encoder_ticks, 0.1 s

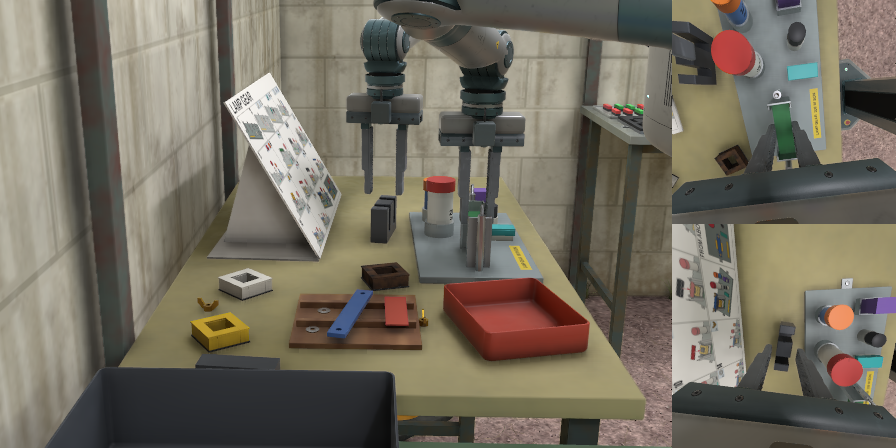R joints 91 47 -100 117 -93 81 -8, 532 -229 92, 0 1 -100, -98 20 1, 45. L joints 98 2 -108 120 -92 71 -152, 384 -77 84, 0 0 -100, -100 0 0, 29. Torso joints 739. Base. Camera 562 1195 454, 4 -96 -29, -100 -4 0
3082,2583,913,3382,985,2972,1952,45,3164,2069,823,3417,999,2855,315,29,739,0,0,2048

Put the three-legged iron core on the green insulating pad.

3082,2583,913,3382,985,2972,1952,45,3156,2067,815,3413,989,2853,316,25,739,0,0,2048
